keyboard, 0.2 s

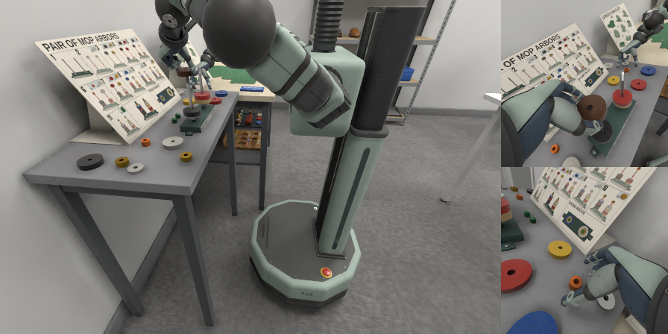R -225 293 1035, 15 87 -48, -95 -1 -32, 50, tips 12 -3 105, 12 81 105, 5 37 63, -9 33 55. L -189 147 698, 26 87 42, 86 -1 -52, 31, tips 13 -10 104, 13 -69 105, 5 -38 52, -8 -37 47. Base. Camera 1150, 0 57 82, 100 0 0

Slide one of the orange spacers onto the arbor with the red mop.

R> x1 L> w1 x15
